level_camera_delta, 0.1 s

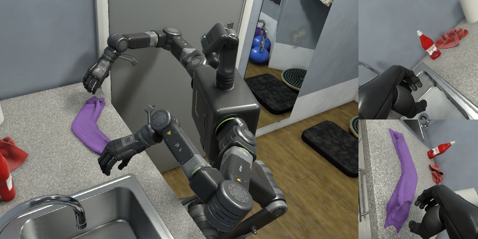R -281 935 1304, -35 93 6, -31 -5 -95, 35, tips 15 22 124, 21 72 125, 4 73 125, -13 73 121, -28 75 109. L -126 840 769, -24 97 -7, 93 25 27, 29, tips 15 -25 124, 21 -69 125, 4 -69 125, -13 -70 121, -28 -72 110. Base. Camera 1920, 6 64 77, 100 -9 0

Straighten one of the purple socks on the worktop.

R499500502504485501501t500500500i500500501m500500500r500500500l500500500 L500499498500500500501t500500500i500500500m500500500r500500500l500500500 B500500500
